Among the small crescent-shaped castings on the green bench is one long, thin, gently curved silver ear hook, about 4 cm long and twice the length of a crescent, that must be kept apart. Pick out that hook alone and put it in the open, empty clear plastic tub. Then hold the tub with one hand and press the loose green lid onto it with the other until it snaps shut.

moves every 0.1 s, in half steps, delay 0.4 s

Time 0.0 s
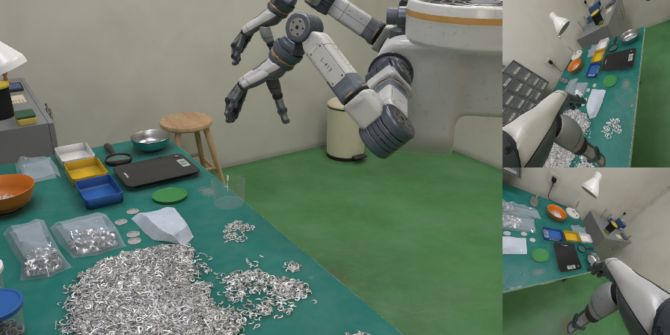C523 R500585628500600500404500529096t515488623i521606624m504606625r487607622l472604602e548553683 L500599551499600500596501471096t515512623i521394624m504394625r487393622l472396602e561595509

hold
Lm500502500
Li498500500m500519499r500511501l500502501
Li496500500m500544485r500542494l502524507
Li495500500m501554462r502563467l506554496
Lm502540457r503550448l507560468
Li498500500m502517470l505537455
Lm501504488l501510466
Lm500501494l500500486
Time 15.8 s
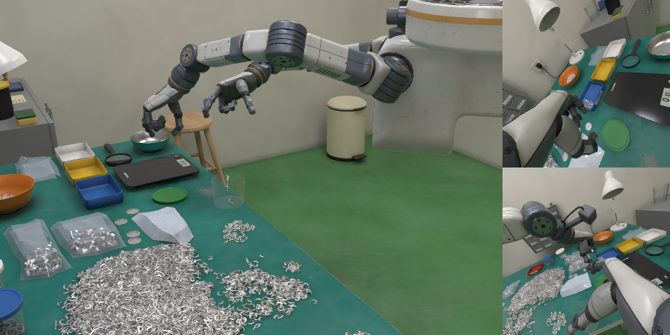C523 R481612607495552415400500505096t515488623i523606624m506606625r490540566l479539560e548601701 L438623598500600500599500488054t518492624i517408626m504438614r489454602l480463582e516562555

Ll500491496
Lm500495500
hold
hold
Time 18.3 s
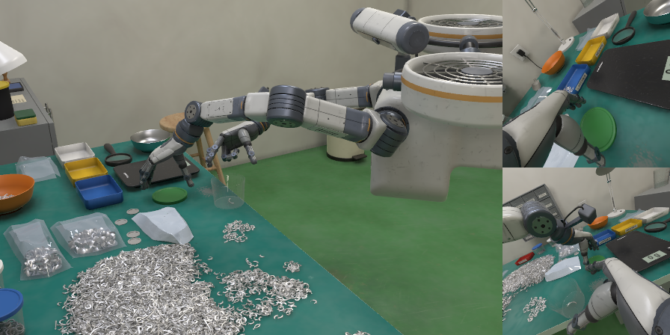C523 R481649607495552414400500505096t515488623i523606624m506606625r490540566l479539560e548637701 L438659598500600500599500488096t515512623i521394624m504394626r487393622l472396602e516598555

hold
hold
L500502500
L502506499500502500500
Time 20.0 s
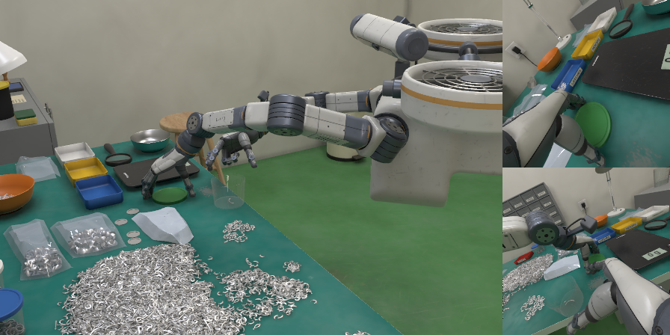C523 R481650607495552414400500505096t515488623i523606624m506606625r490540566l479539560e548638701 L439665598499600500599501487096t515512623i521394624m504394626r487393622l472396602e516600554

hold
hold
hold
Lt500496501i500506501m500505499r500505500l500503502
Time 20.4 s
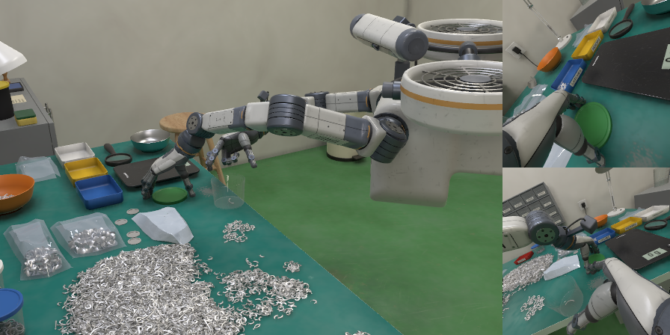C523 R481650607495552414400500505096t515488623i523606624m506606625r490540566l479539560e548638701 L439665598500600500599500487096t515512623i521394624m504394625r487393622l472396602e516600554

Lt500495501i500509501m500505500
Lt500493501m500505500r500505500
Lm500506500r500505500l501503502
Lt500498500i500500501r500505500l501504502
Lm500505500r500505500
Lt500486502i499508501m500502500r500506500l500505502
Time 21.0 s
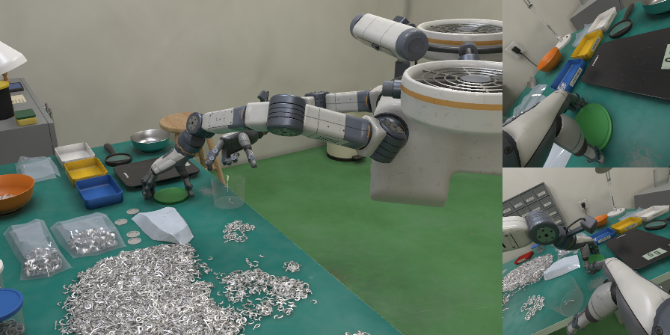C523 R481650607495552414400500505096t515488623i523606624m506606625r490540566l479539560e548638701 L439665598500600500599500487094t515508624i521401625m504398625r487398622l472399604e516600554

Lt500472503i499516501m500505501
Lt501460501i499521501m500509501
Lm500510500
Li500522502m500511500r500505500
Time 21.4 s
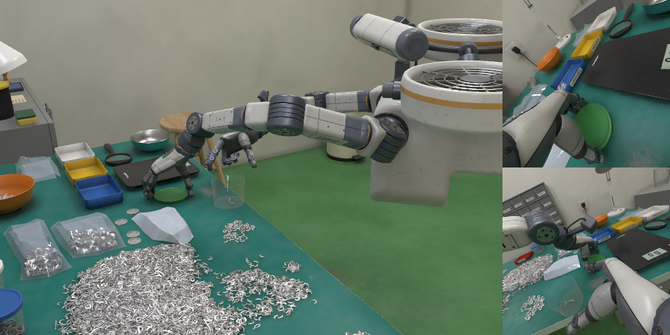C523 R481650607495552414400500505096t515488623i523606624m506606625r490540566l479539560e548638701 L439665598500600500599500487091t515508624i521402626m504402625r487405622l472404606e516600554

hold
Lm501511500
Rt500502501i500498501m500497500 L500498500i499523501r500503500
Rt500505501i500496501r500501499 L502484499502500499500
Rt500502501i500498501m500498500r500501500 L504466498502498499500
L508446494503494501500r501501500
L516432488503488501500
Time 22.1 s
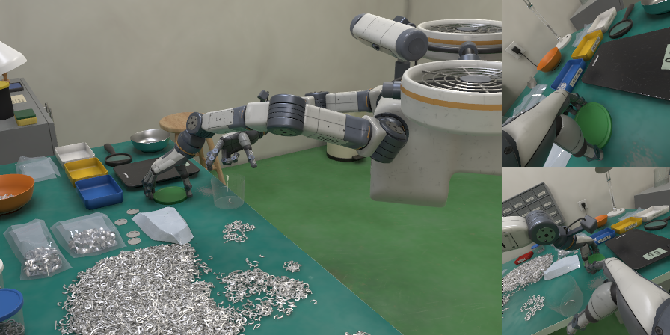C523 R481650607495552414400500505096t515488623i523606624m506606625r490540566l479539560e548638701 L439665598500600500599500487088t515504625i522401625m504401625r487408621l472406607e516600554

L529424478504482498500
R499500498 L541428470505478497500
R498510486 L556448459505478497500
R497520470 L569470450505478497500
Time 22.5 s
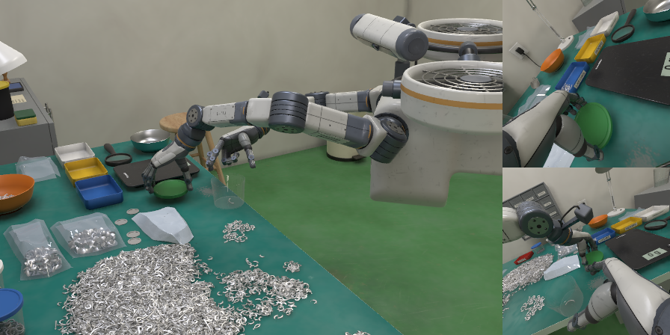C523 R481650607495552414400500505096t515490624i523603625m506604625r490541566l479539560e548638701 L440656597500600501600501490088t515505625i522402625m504402625r487408621l472406607e519596552

R495530456 L574490446505480497500
R494536445 L572498446505482497500r500503501
R496536444 L564502452505484496500
R499530450 L555502461503486496500
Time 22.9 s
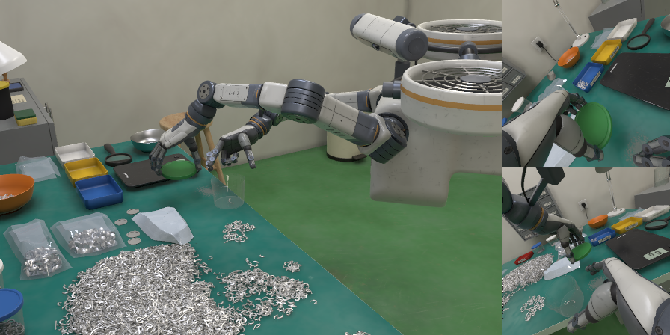C523 R481651605495552414400500505096t515490624i523603625m506604625r490541566l479539560e547640699 L451642589500600505600500507088t515505625i522401625m504402625r488408621l472406607e529589541

R499524461 L543502469501488497500r500504500
R500518471 L533502476501492497500
R500510485 L520502486
L506502495500498500500
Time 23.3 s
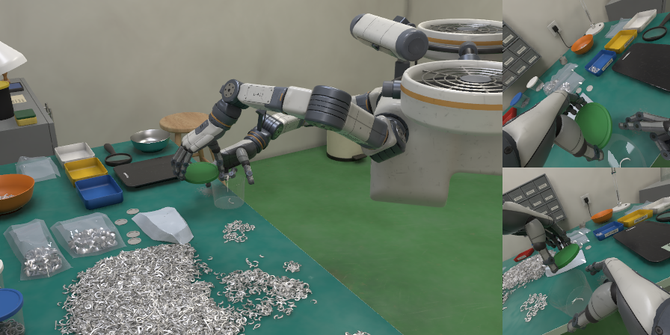C523 R479658594496552414400500505096t515490624i523603625m506604625r490541566l479539560e543645689 L465642578500600510598498520088t515505625i522402625m504402625r487408622l472406607e539592528

Lr501502500
hold
Rt500506501i500496500m500495500
Rt500507501
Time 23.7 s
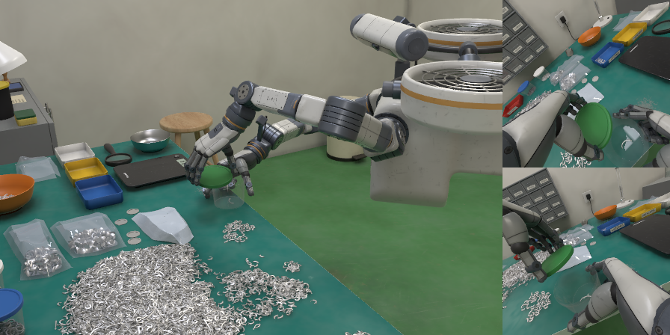C523 R479662589495552414400500505096t515490624i523603625m506604625r490541566l479539560e542647686 L471642574500599511597497525088t515505624i522402625m504402625r487409622l472406607e542594524

Ri501495500m500495500
Rt500504500i501495500m500495500
Rt500503500i500495500m500495500 Lt502464500i498522502r500503500
Rt500503500i500495500m500495500
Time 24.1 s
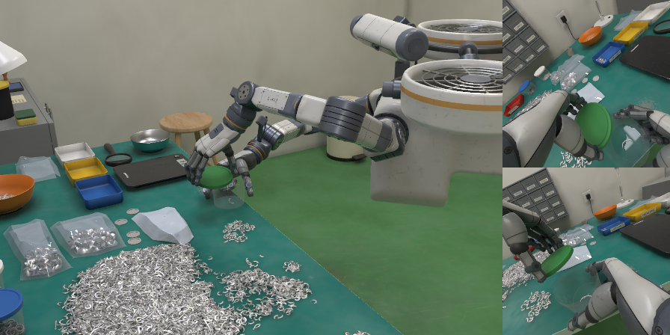C523 R479662589495552414400500505089t515495625i523599625m506600625r490541566l479539560e543647686 L471642574500599511597497525088t515505624i522402625m504402625r488408622l472406607e542594524

Rt500503500i500495500m500495500
Rt500498500i500501500m500495500
Rm500495500
Rt500504500i500498500m500499500
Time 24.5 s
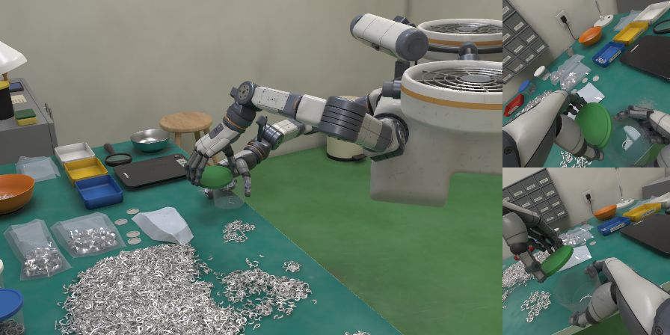C523 R479662589495552414400500505080t515499625i524594625m506594625r490541566l479539560e543647686 L471642574500599511597497525088t515505625i521401625m504402625r487409622l472406607e542594525

Rt500511501i500494500m500499500r500500498l500500498
Rt500515501i500492501m500497500r500500497
Rm500495500l501500497
Rm500494500r500500497
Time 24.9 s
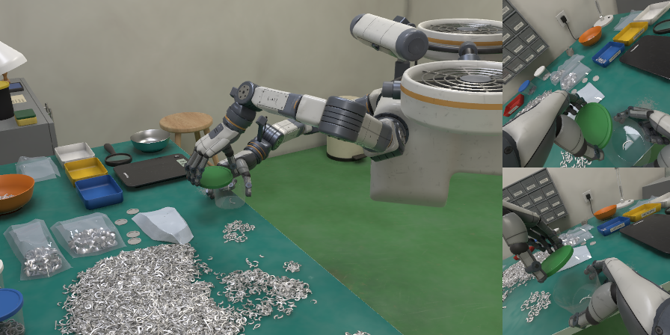C523 R479662589495552414400500505080t515497624i524594625m506590625r490541566l479539560e543647686 L471642574500599511597497525088t516505625i521401625m504402625r487409622l472406607e542594525

Ri499493500r500500497l501501498
Rl500500498
Rr500500497l500500498
L503500501
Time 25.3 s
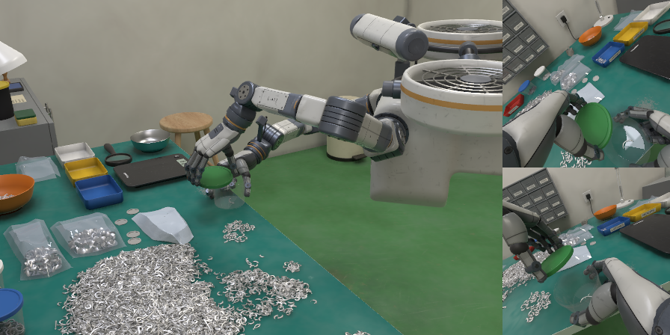C523 R479661589495552414400500505076t515500625i524592626m506591625r490540563l479539557e543647686 L471642574500599511597497525088t516505625i521401625m504402625r487409622l472406607e542594525

Rt501512501r499500497l500501498 L510502513502500499500
L522504527t500464499r500501500
L531506538502500499500
Rr500501498l500501498 L533510542504500498500e495496504
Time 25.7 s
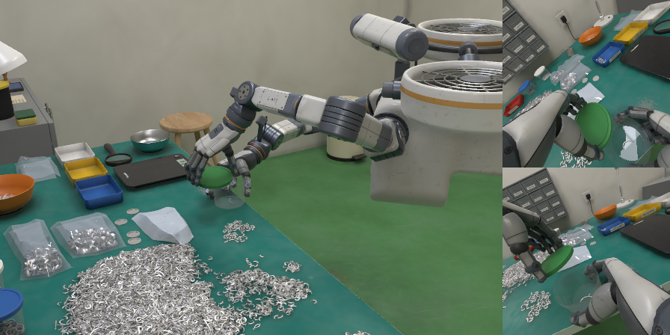C523 R479661589495552414400500505076t515500625i524592625m506591625r491540560l479540554e543647686 L471642574500599511597497525088t516505625i521401625m504402625r487409622l472406607e542594524

L525514535t500465500i500523501r501503500
L513520523
Rr500502499 L506514513502502499500
L502506504
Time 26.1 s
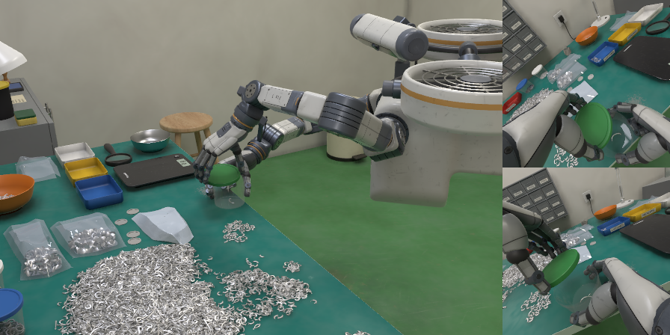C523 R479661589495552414400500505076t515500625i524592625m506591626r490541557l478541552e543647686 L477643581501599512597496525088t515504624i521401625m504402625r487408622l472406607e542592526

hold
hold
L500500500t502464500i498521501r500501500
L500504500501498502500
